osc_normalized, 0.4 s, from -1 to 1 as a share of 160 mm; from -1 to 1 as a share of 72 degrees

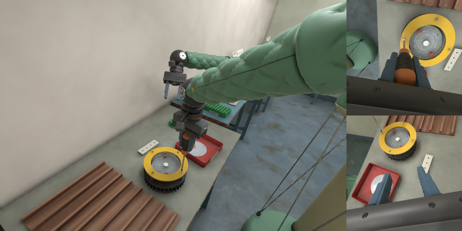R 834 -241 265, 7 71 -70, 99 -10 0, 50. L 770 63 230, 0 0 -100, 78 -62 0, 27. Base. Camera 841 551 658, -2 -85 -53, -100 -3 9

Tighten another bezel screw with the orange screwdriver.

[0.000, 0.000, 0.000, 0.000, 0.000, 0.000, 0.10, -0.004, 0.002, -0.007, 0.000, 0.001, 0.032, 0.99, 0.000, 0.000, 0.000]
